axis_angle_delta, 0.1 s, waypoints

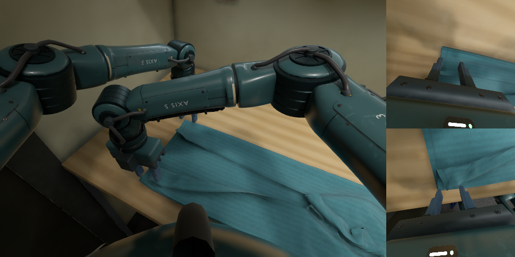R 358 111 860, -3 -11 -99, -34 -93 11, 41. L 573 16 855, -3 -8 -100, -46 -88 8, 38. Base. Head 0 46. Camera 110 0 1276, 70 0 -72, 0 -100 0

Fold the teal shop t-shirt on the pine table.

right position: 1.0 0.8 -0.5; rotation: -0.65 0.15 -0.75 4.9
left position: 0.3 0.3 -0.5; rotation: -0.79 0.31 0.53 2.4
base: 0.0 0.0 0.0
head: 0.1 0.2
